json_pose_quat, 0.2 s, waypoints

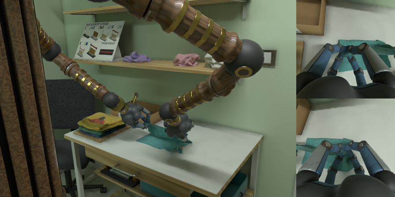R 682 -126 84, 74 18 -65, -42 -64 -65, 4, tips 0 -13 175, 10 -4 172, 2 10 173, -9 2 173. L 684 112 85, 74 -19 -65, 41 -64 65, 2, tips 0 11 176, 9 1 174, 0 -11 175, -11 -2 175. Base. Camera -357 -725 617, 76 59 -28, 61 -79 -4
{"right": {"position": [0.682, -0.126, 0.084], "rotation": [0.247, -0.839, 0.349, -0.336], "gripper": 0.004, "thumb": [0.000, -0.013, 0.175], "index": [0.010, -0.004, 0.172], "middle": [0.002, 0.010, 0.173], "ring": [-0.009, 0.002, 0.173]}, "left": {"position": [0.684, 0.112, 0.085], "rotation": [0.250, 0.840, 0.346, 0.336], "gripper": 0.002, "thumb": [0.000, 0.011, 0.176], "index": [0.009, 0.001, 0.174], "middle": [0.000, -0.011, 0.175], "ring": [-0.011, -0.002, 0.175]}, "base": [0.000, 0.000, 0.000]}

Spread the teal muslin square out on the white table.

{"right": {"position": [0.678, -0.126, 0.080], "rotation": [0.246, -0.840, 0.348, -0.337], "gripper": 0.000, "thumb": [0.000, 0.001, 0.165], "index": [-0.011, 0.000, 0.158], "middle": [0.000, -0.012, 0.158], "ring": [0.011, 0.000, 0.158]}, "left": {"position": [0.680, 0.112, 0.081], "gripper": 0.000, "thumb": [0.000, -0.005, 0.164], "index": [-0.015, 0.000, 0.157], "middle": [0.000, 0.015, 0.157], "ring": [0.013, 0.000, 0.157]}}
